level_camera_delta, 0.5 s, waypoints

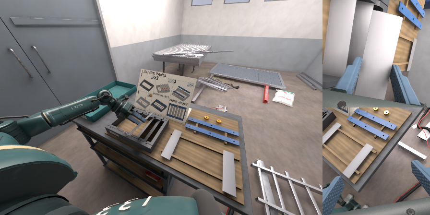R 473 251 89, -28 70 65, 93 5 36, 110. L -109 405 406, 75 66 -9, 60 -72 -34, 47. Base. Camera 539, 0 61 79, 100 0 0

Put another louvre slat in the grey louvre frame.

R500500500500500500500 L481494506497501493490 B500500500
